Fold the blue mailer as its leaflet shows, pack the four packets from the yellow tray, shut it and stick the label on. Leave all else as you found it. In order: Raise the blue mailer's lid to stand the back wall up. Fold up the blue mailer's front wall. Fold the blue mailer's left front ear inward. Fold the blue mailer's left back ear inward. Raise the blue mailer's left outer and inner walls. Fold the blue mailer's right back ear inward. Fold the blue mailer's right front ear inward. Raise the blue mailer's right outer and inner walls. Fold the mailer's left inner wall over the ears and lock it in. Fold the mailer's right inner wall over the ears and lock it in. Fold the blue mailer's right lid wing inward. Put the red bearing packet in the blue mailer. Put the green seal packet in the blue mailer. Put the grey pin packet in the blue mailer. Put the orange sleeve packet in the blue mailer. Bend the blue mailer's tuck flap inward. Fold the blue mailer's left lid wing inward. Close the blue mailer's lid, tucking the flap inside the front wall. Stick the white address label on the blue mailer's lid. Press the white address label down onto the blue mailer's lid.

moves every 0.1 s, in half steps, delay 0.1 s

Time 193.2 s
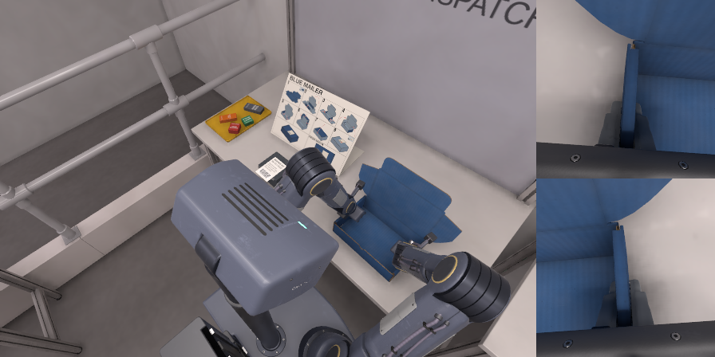C553 R603753344540586533563500422009e575635286 L563753392539587531563500422009e513633352

hold
hold
hold
R499516501503500497490 L503502503507502493495
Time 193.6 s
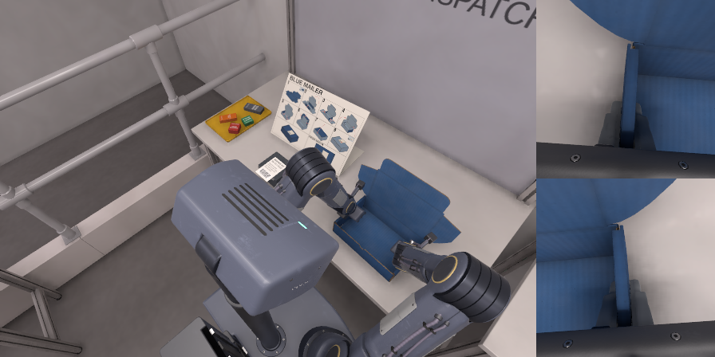C553 R603753344540586533563500422009e575635286 L563753392539587531563500422009e513633352

R500508503
R499500504 L506502503507500493500
R499494504501498496531
R499492504
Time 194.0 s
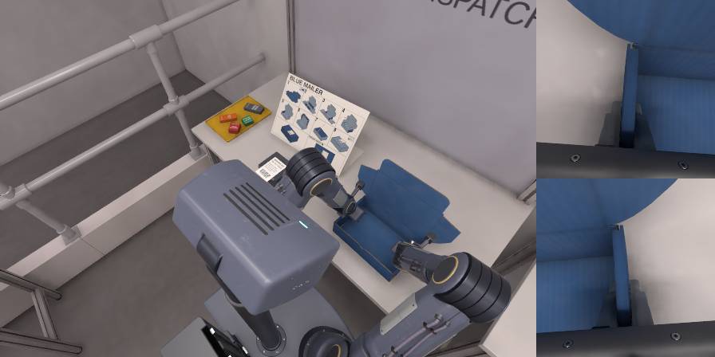C553 R603753344540586532563500422009e575635286 L563753392539587531563500422009e512633352

hold
R499494504503500497500
hold
hold
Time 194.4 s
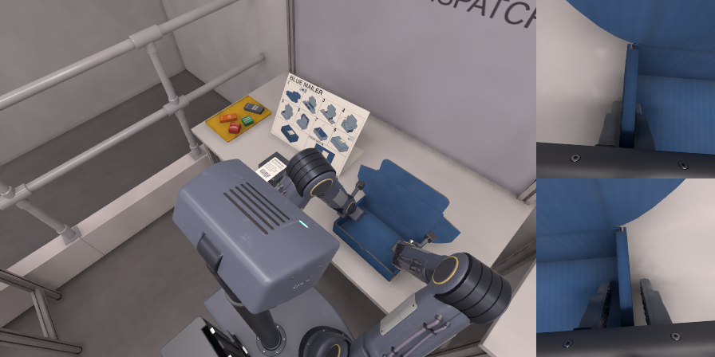C553 R603752345541585533563500423040e575635286 L563753392538587532563500422009e513633351

hold
hold
R499496499
R499480499
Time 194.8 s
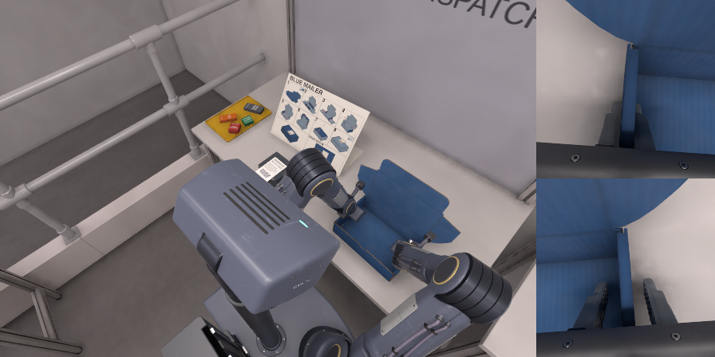C553 R603752345541585533563500423040e575635286 L563753392538587532563500422009e513633351

R500458500e470474482
R500428500
R501408499501500501460
R508416491504498513500
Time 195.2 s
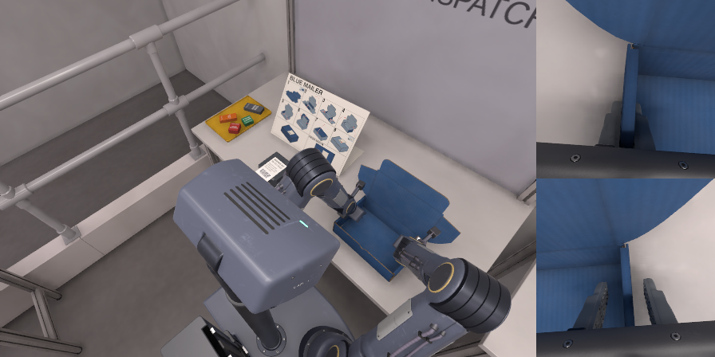C553 R603744345541585533563500423040e570630281 L563753392539587531563500422009e512633351

R517444486506494525500
R527466481508492535500
R529480478510490541500
R531486477513488544500e561538426
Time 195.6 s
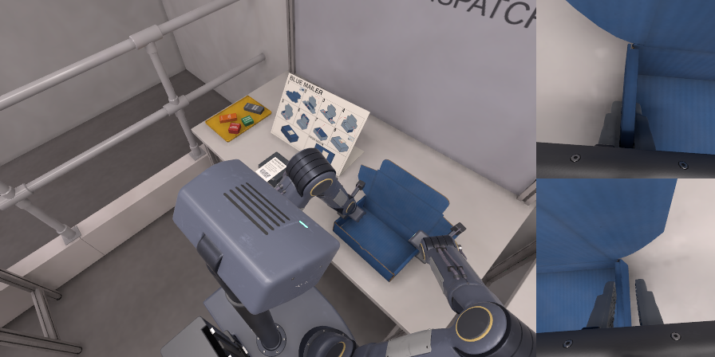C553 R607730342524589539565515425014e573628263 L563753392539587531563500422009e512633352

R532490475515488548500e559546440
R534490477516486552500e564558448
R535488475516486552500e570570454
R535486475516486552500e567574465
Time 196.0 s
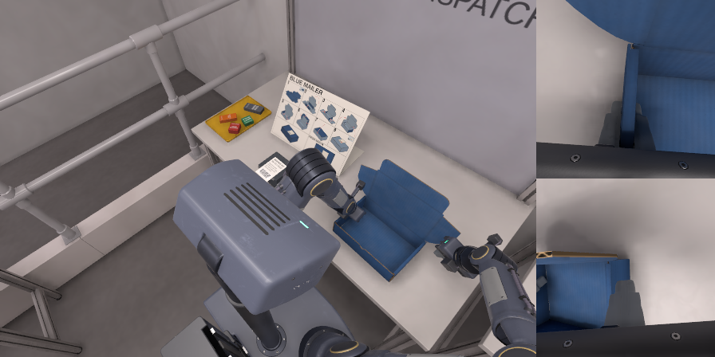C553 R614728337489587548560544434000e585637250 L563753392539587531563500422009e512633352

R535488478516488549500
R540494494513490541500
R543498516509492528500
R543502539503494517500
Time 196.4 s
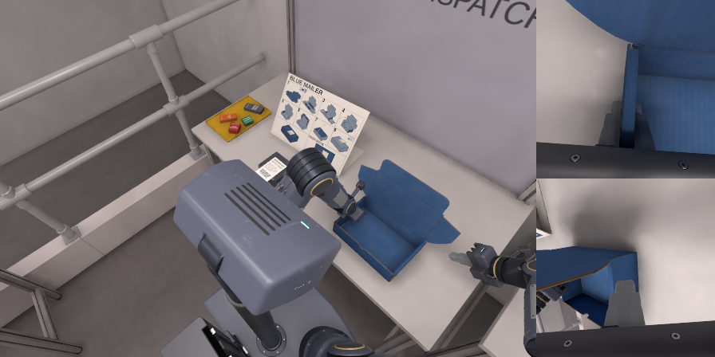C553 R623726334460573555547568444000e598652245 L563753392539587531563500422009e512633352

R539504555
R515504559
R480502553
R455498529
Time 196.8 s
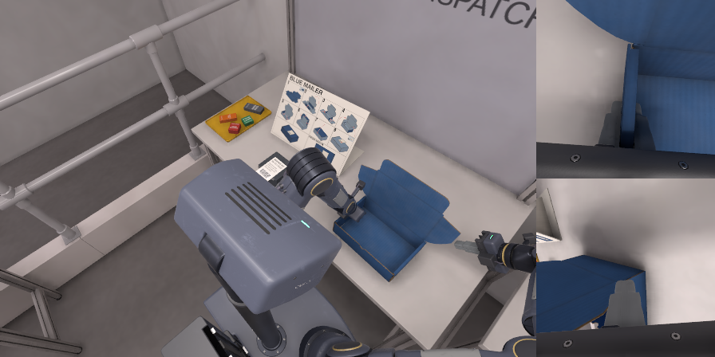C553 R629727344455571555545571445000e605662255 L563753392539587531563500422009e512633352

R449496498
R449498475
R447502465
R440504470
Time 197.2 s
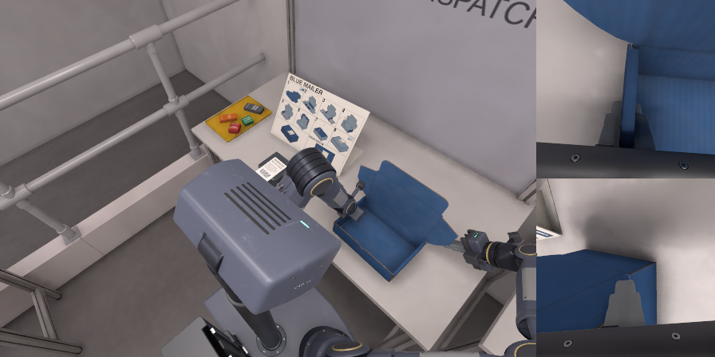C553 R620727344455571555545571445000e602658253 L563753392539587531563500422009e512633352

R439506480
R442500502
R450490529
R463484547
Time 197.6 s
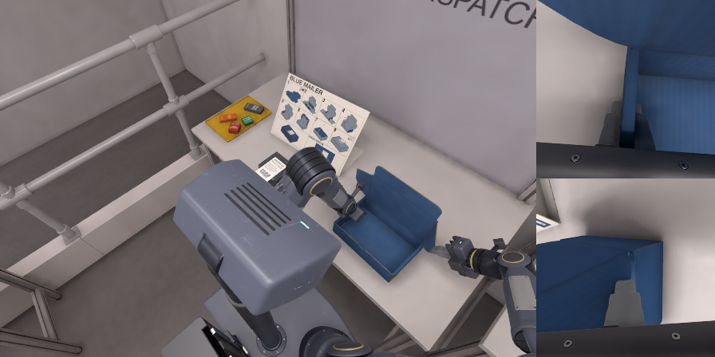C553 R609727340456571555545571445000e598652248 L563753392539587531562500422009e512633352

R478484554
R491488541
R496492524
R497496509
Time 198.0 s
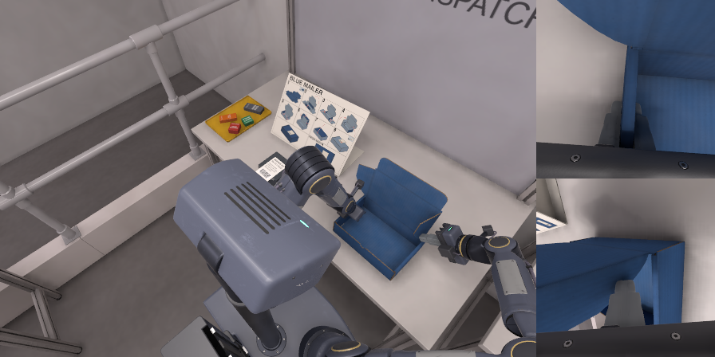C553 R604725350455571554545570445000e598651253 L563753393539587531564499423009e512633353

hold
R508498489
R522502466e505510472
R543504453e507514467
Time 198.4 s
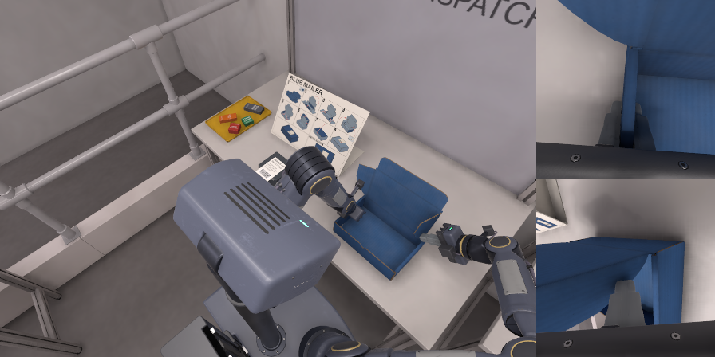C553 R605725348455571554545570445000e598651254 L563753393539587531564499423009e512633353

R559502454
R550500471
R524500487
hold
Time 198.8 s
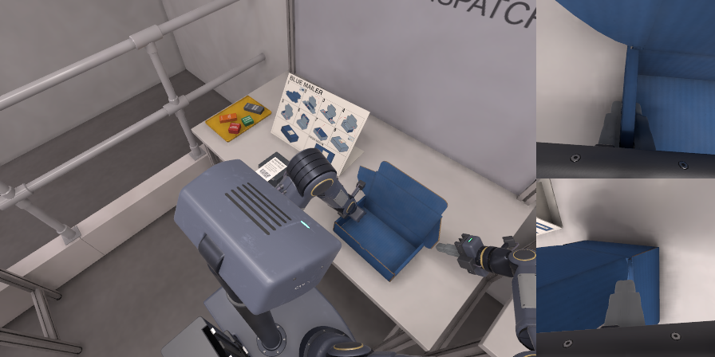C553 R615726341455571555545571445000e600654249 L564753392539587532563500422009e513633352

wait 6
L503500503
L503498503
L504494504
L504494504504500493531
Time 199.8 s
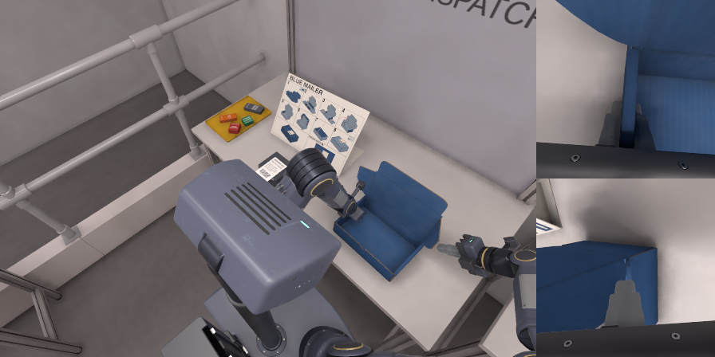C553 R615726340455571555545571445000e600654249 L564753392539586532563500422009e512633352

hold
hold
L500498503503500497500
hold
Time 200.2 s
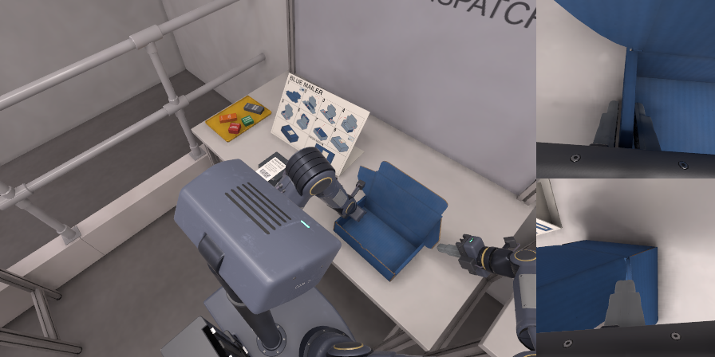C553 R615726340455571555545571445000e600654249 L564753393541585533563500422023e512633352

hold
hold
L499500501
R500498494501500499530 L499496501
R516496463501498496500 L499478501
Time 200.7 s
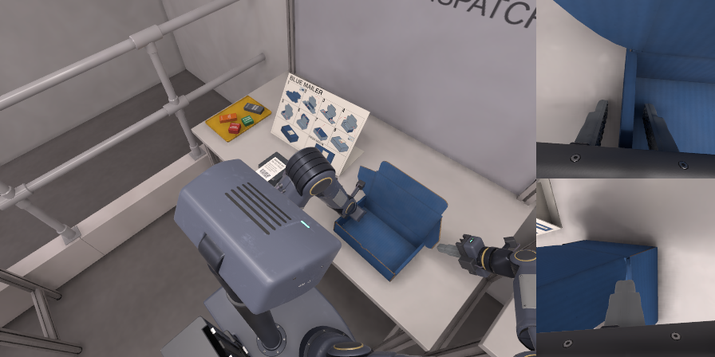C553 R615726340455571555545571445000e600654249 L564752393541585533563500422040e512633352

R536492432503494489500 L500452500
R560496416504486479500 L499420499
R574502421507480470500 L497404497499504501531
R584508422508478466500 L494410494497518509500
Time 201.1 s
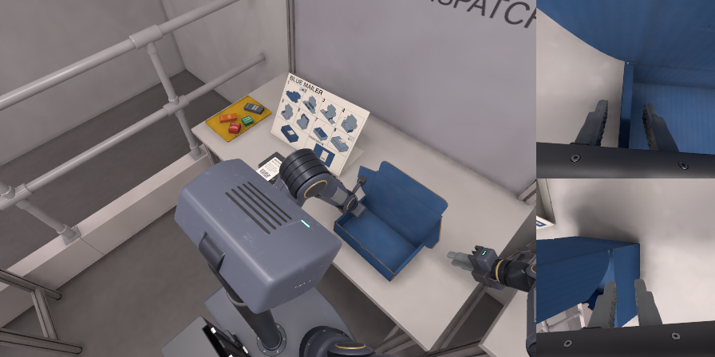C553 R622725329458573554553568449027e598653243 L564744393541585533563500422040e507628347

R584508422507476465500 L489432492495534517500e443472498
R582508424507476465500 L480454489492546523500e452482526
R578508428507478465500 L477464486489556526500e460490539
R550504451504486476500 L477470483488560527500
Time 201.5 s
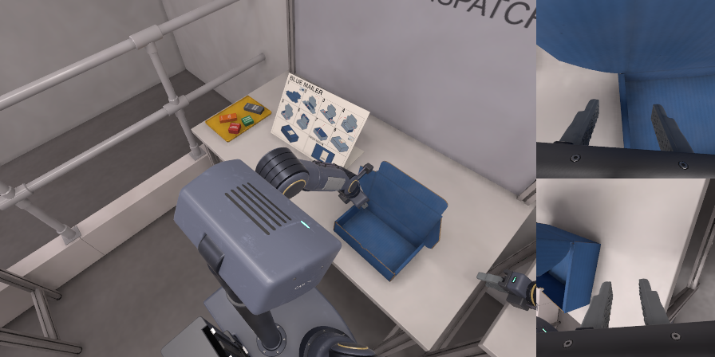C553 R640727313468579552575554463030e599656237 L562729391538590522545502411067e495622345

R515500484 L480474483488556527500
L484482490493536518500
L491494497496514507500
hold
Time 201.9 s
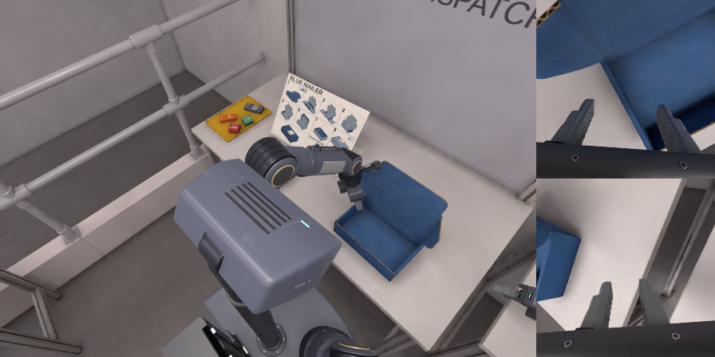C553 R646728307473581552583547469030e599657235 L559724388527596503511500401071e490621351

L497500500500500500500
hold
hold
hold
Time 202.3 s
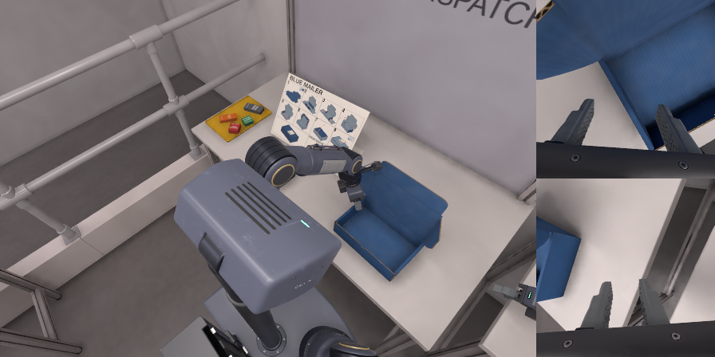C553 R646728307473581552583547469030e599657235 L559724388526597502509500400071e490621351

hold
hold
L497500503
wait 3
R497494500 L497494500
R497482500e504490499 L497484500e500486500
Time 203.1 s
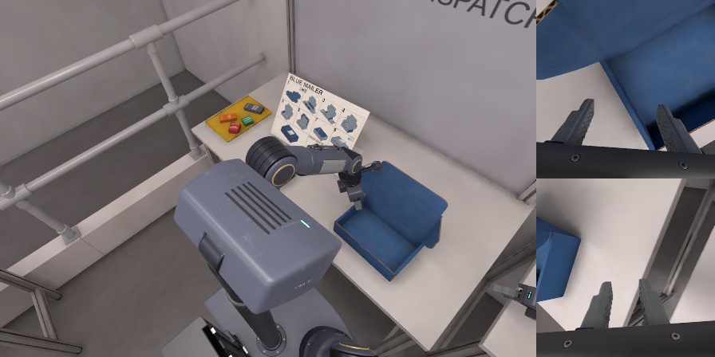C553 R646728307473581552583547469030e599657235 L559724388526597502509500400071e490621352

R497466500e504474499 L497468500e501468501
R499452499e503460500 L497452500e500456500
R499444499e500454503 L497444500e496454499
R497446500e500454503 L497446500e497456500
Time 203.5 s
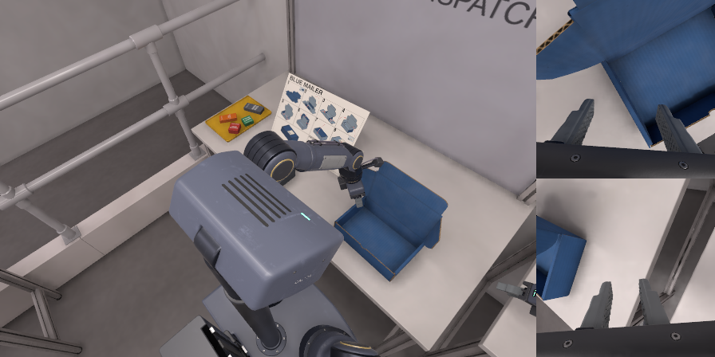C553 R646722307473581552583547469030e599652235 L558718388526597502509500400071e490616352

R496452501e500458503 L497454500e500458500
R497458500e501460501 L497460500e503460500
R497458500e501460501 L497458500e503458500
R497458500e503460500 L497458500e504458501
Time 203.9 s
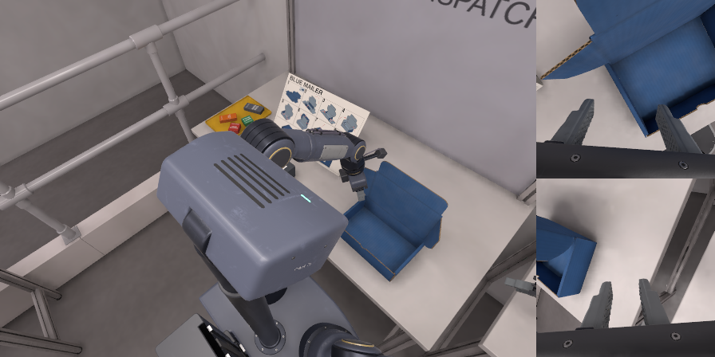C553 R646712307473581552583547469030e599643235 L559708388526597502509500400071e489607351

R497460500e504462501 L497460500e504458501
R497466500e504464501 L497468500e509460503
R497480500e504478501 Le509474503
Re504494501 L497496500
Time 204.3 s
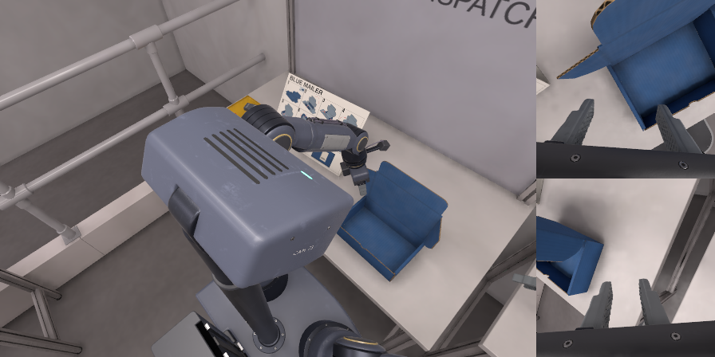C553 R646704307473581552583547469030e599634235 L559701388526597502509500400071e490598351

R497500500
hold
hold
hold
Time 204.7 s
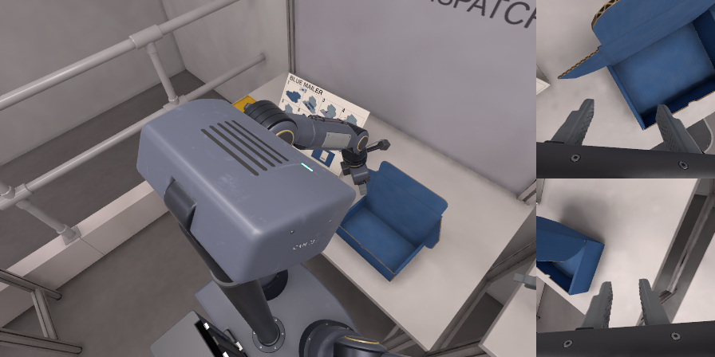C553 R646703307473581552583547469030e599633235 L559700388526597502509500400071e490597352

B500504498
B500513492
B501525485
B502536479
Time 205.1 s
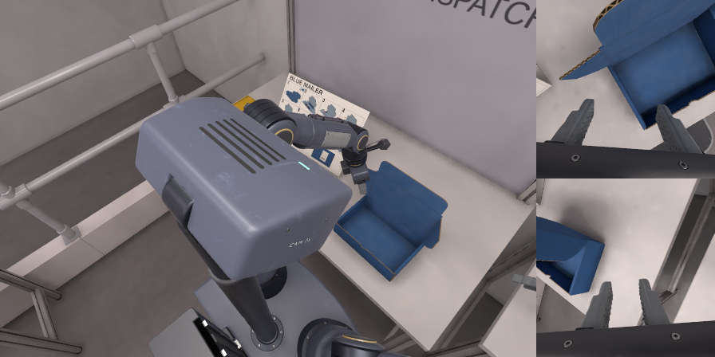C553 R645704307474581552582547468030e597633235 L558700389526597502507500400071e489597353

B502546474
B502555468
B503562464
B504566462
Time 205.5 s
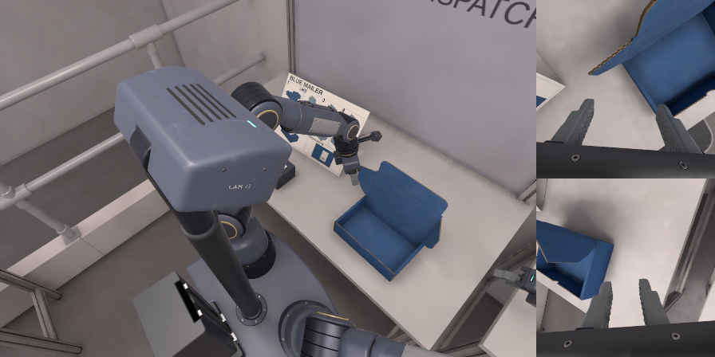C553 R634703310478581554579547461030e583633242 L554700400526597500499500400071e483597367

B504570459
B504570459
B504570459
B503567462
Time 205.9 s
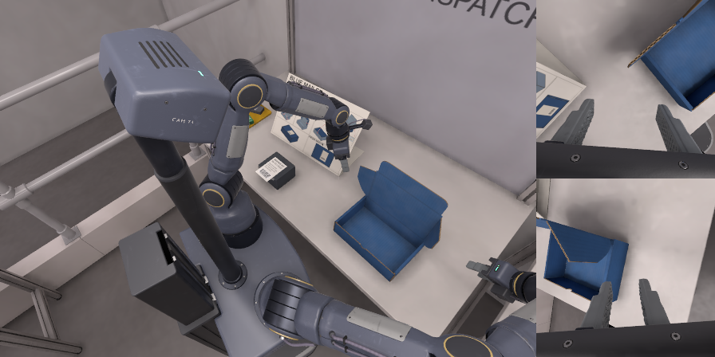C553 R619703316485581556574547452030e561633253 L550700414526597497488500401071e477597389

B503561465
B502555468
R499498499 B502546473
B501536479
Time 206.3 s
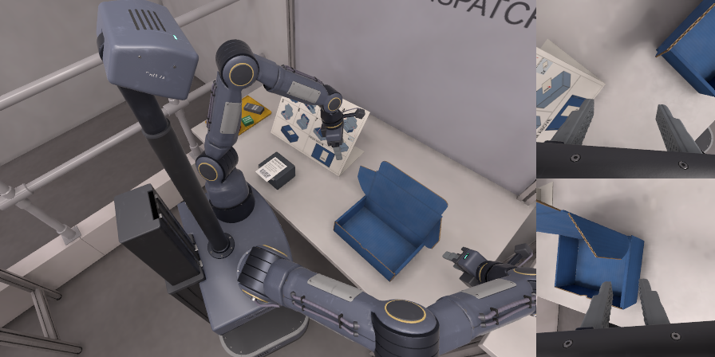C553 R607703323490581557569547445030e542633267 L548700427525597494478500402071e472597410

B501524486
B500513492
hold
hold
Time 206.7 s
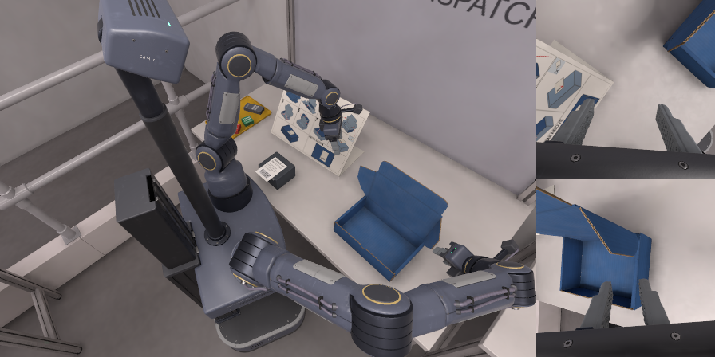C553 R603703326492582557567547443030e534633273 L547700432525597493475500403071e471597420

hold
hold
hold
hold
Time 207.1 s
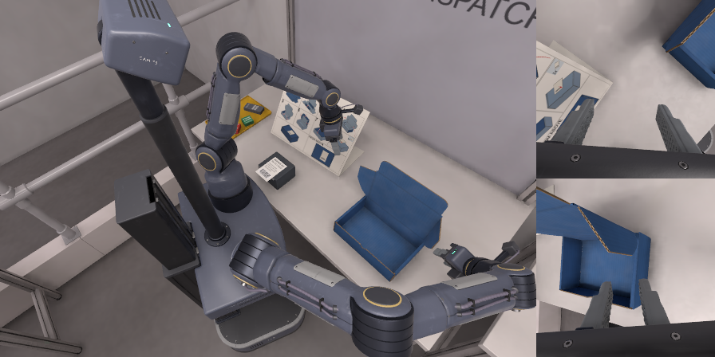C553 R603703325492581558567547443030e534633273 L547700431525597494475500403071e471597420

hold
R511510480 L465522539
R526520459 L433546575
R533528449 L414560597
R530524454500498500500 L416556592
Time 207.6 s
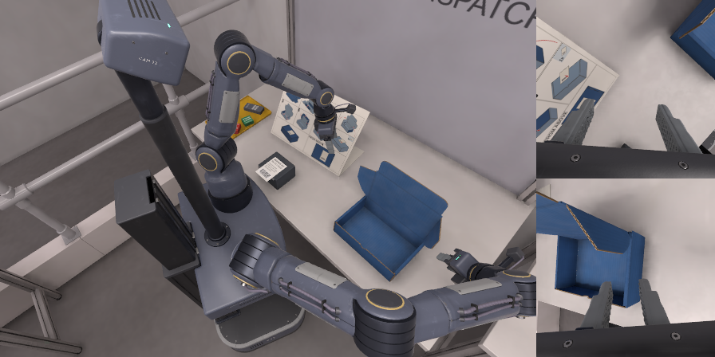C553 R606706321492581558567547443030e536636272 L541704439525597494475500403071e469597425

R518516470 L416556592
L416556592
L412554593
R497498500 L409550590
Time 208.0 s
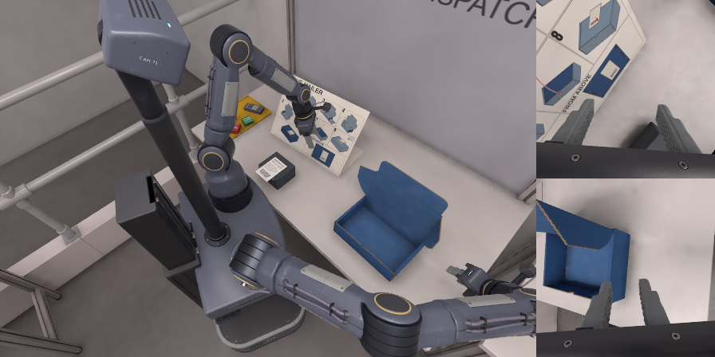C553 R610709314491581558568547444030e539642272 L525716457525597493475500403071e466599438

L405546586e481520557
L401540585e477520553
L395536582e471520550
L395532579
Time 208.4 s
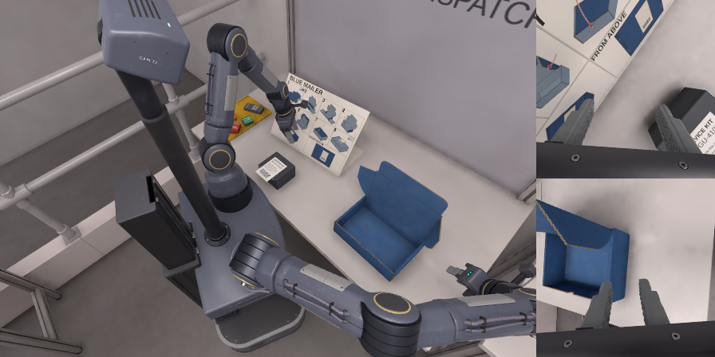C553 R610709314492581558568547443030e539642272 L508725473525597493475500403071e461603450

L389530579500498500500
L391524575
L385522575
L388520570
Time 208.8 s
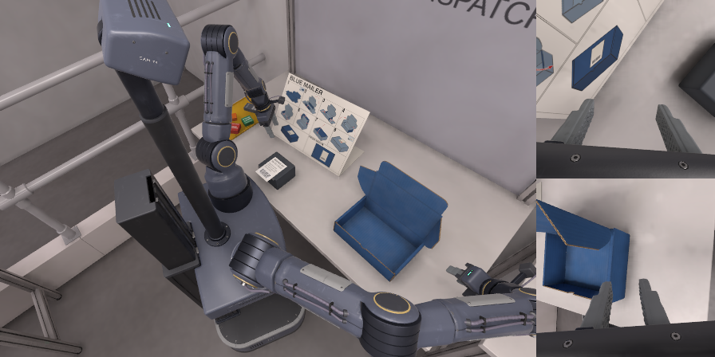C553 R610709314492581557568547443030e539642272 L484732492525596493475500403071e453608460

L384518571
L382514570
L384512568
L381512568e474538541
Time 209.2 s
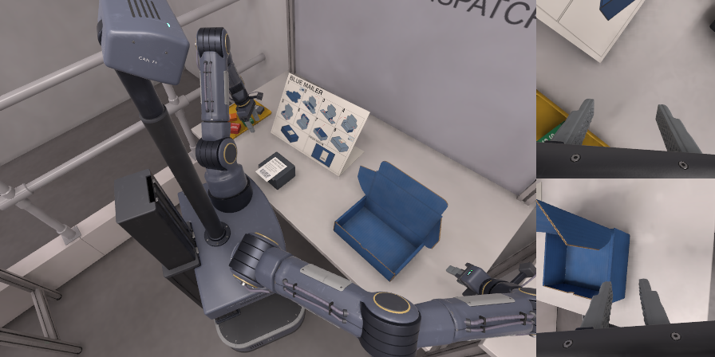C553 R610709314492581557568547443030e539642272 L461736506526596493475500403071e446613468

L385512567
L389512562
L426508542
L473502513
